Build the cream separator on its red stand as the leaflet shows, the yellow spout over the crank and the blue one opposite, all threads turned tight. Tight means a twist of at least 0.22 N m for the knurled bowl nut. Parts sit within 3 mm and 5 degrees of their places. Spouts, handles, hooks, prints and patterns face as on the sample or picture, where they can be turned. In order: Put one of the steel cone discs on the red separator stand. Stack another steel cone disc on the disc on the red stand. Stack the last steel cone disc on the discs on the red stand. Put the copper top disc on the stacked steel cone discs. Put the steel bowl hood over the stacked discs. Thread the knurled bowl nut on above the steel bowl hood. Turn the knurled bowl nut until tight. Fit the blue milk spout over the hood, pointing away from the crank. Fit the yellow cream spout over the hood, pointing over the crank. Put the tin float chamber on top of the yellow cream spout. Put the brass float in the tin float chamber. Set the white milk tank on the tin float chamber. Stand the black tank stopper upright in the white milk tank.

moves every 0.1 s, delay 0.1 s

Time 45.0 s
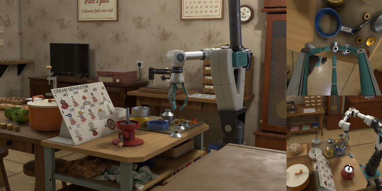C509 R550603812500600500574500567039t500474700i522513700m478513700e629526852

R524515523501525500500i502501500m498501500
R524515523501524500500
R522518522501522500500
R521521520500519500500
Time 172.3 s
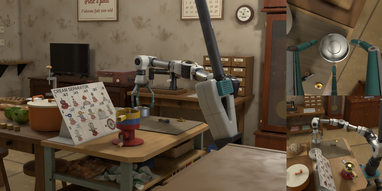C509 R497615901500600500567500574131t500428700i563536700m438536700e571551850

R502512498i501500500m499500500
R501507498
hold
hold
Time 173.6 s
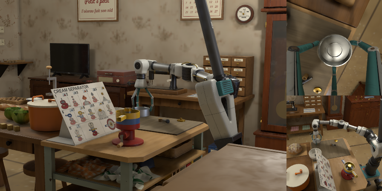C509 R497621901500600500567500574116t500436700i558534700m446531700e572554850

Rt500518499i476487499m518490499
Ri478487500
Rt500516500m519489499
hold
R501497498
R501490498
R501482495
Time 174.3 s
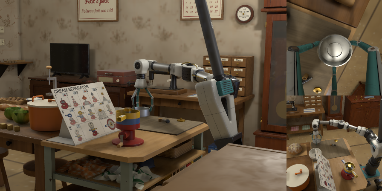C509 R497621901500600500567500574113t500439699i556533699m447531700e572554850

R500471484500500500500
R499464469
R497463454
R496466442
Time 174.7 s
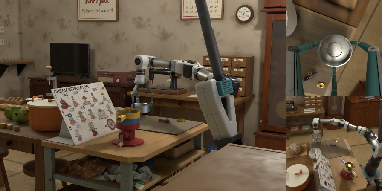C509 R496612896500600500567500574113t500439699i556533699m447531700e574550851

R495471435e515486503
R495475432e511486501
R495477431
R495479430
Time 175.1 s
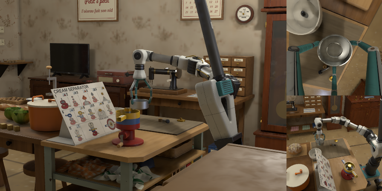C509 R495603875500600501567499574113t500439699i556533699m447531700e581544852

R495481430
R494482430
R494483430
R494483429
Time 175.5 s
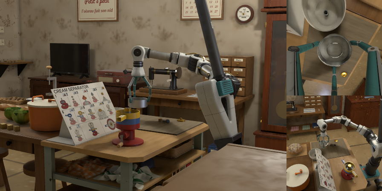C509 R493597852500600501567499574113t500439699i556533699m447531700e582541851

R494482430e486488491
R494482429
R495482430
R495483430i479486500m520490499
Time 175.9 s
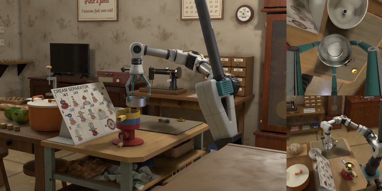C509 R491592829500600501567500574113t500439699i556533699m447531700e577536848

R494483430
R494483430
R494483430e472486479
R495482430e474484477
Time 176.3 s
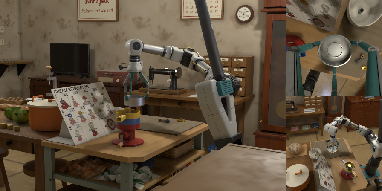C509 R489587806500600501567500574113t500439699i557533699m447532700e569532843

R495482430e471484474
R494482429e470484472
R494484429e469486469
R493484430e470486467
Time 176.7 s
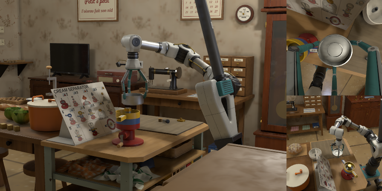C509 R487581783500600501567499574113t500439699i557533699m447532700e560526834

R495483430e470487464
R495484429e471486461
R494487430
R494489431
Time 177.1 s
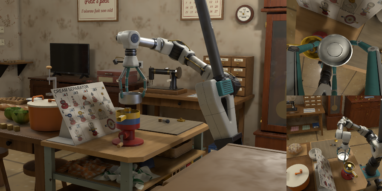C509 R485576760500600501567499574113t500439699i557533699m447532700e550520822

R496492436t501515500i478487500m519488499
R496496447
R497501463
R499505477
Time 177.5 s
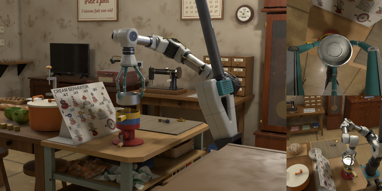C509 R483574740500600501567499574113t500439699i556533700m447531700e541517807

R500506488
R500505495
hold
hold
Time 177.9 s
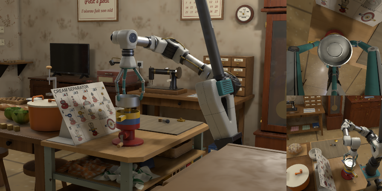C509 R483576736500600500567500574113t500439699i556533700m447531700e539517804

hold
hold
hold
R500499499
R500500500
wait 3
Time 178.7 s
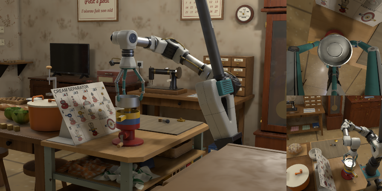C509 R483577736500600500567500574113t500439699i556533700m447531700e539518804

hold
R500504498
R500510497
R500515497
R500516497t501515500m520490499
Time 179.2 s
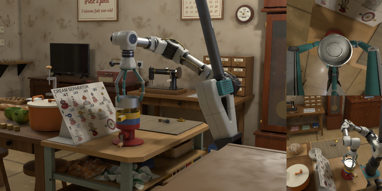C509 R483578736500600500567500574113t500439699i556533700m447531700e539518805

R501514498
R501510498
R501505499
hold
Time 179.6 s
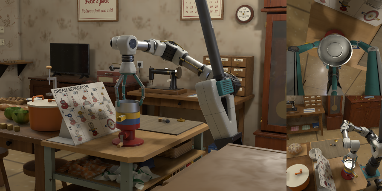C509 R483583736500600500567500574113t500439699i557533700m447531700e538521805

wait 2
R500499498t501511500i483490500m514492500
Rt500504500i494497500m505497500
Rt500499500i501500500m499500500
Rt500499500i501500500m499501500
Rt500498500i502500500m499501500
R501497499t500498500i502501500m498501500
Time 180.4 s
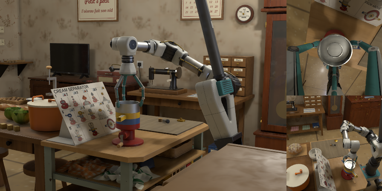C509 R483584736500600500567500574117t500437699i558534699m445532700e537521805

R501490499t500493500i505503500m495503500
R501481499t500489500i508505500m491505500
R500476498i506503500
R500476498t500496500i501500500m496502500
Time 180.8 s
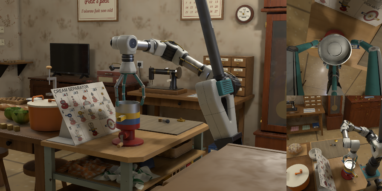C509 R483581736500600500567500574130t500429699i564537699m440536700e538520805

R500484498
hold
hold
hold
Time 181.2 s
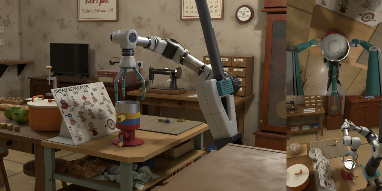C509 R483575736500600500567500574136t500425699i565538699m436538700e539518804

hold
R503491503t500507500i495497500m504497500
R507484510t500512500i490494500m509494500e509493507
R517481524t500513500i489494500m510494500e519493522
R526486539t500513500i489494500m510494500e528495536
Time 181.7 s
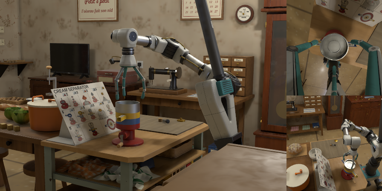C509 R484573737500600500567500574124t500432699i560534699m440535700e540517804

R533494551t500513500i489494500m510494500
R537500557t500513500i489494500m510494500
R539507559t500512500i490494500m510494500
R538511559t500512500i490494500m510494500
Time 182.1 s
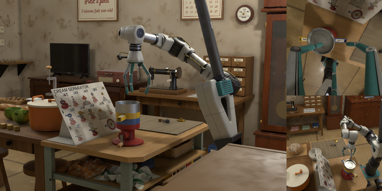C509 R493570752499600500567500574091t500450699i545526699m453527700e550516818

R538514559t500512500i490494500m510494500
R538515558t500512500i490494500m511494500e549520546
R538516558t500512500i490494500m511494500e551521542
R537517558t500504500i490494500m511494500e554522539
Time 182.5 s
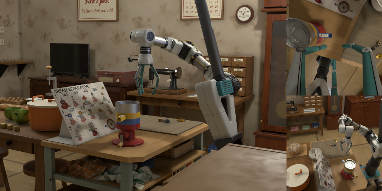C509 R505575773499600500567501574061t500466699i533519699m466519700e566522836

R537518557t500504500i496497500m505497500
R537519557t500503500i496497500m505497500
R537520557i496498499m504498499
R537520556t500508498i489494497m511494497
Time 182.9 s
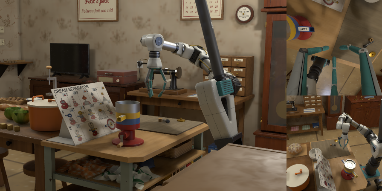C509 R518581793499600500567500574042t500474699i524514699m476514700e584529848

R537522556t500501500i498499500m502499500e561529520
R536523556t500498501i502501501m497501501e560528515
R536524556i505503502e561528511
R536524556
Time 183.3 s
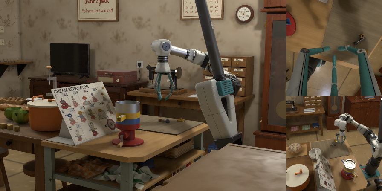C509 R530589812499600500567500574033t500476699i520511699m481511699e604539856

R536526555
R536527555
R536527555
R536528555
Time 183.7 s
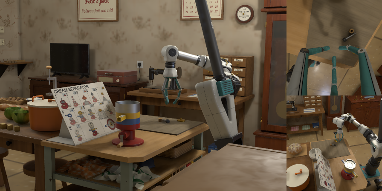C509 R541597831500600500567500574037t500475700i522513700m478512699e623549858

R535529554
R534530552
R530529546
R526528539
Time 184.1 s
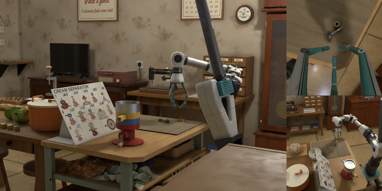C509 R553608850500600500567500574037t500475700i522513700m478512699e639557855

R518523526
R511518515
R505511505
R501506501
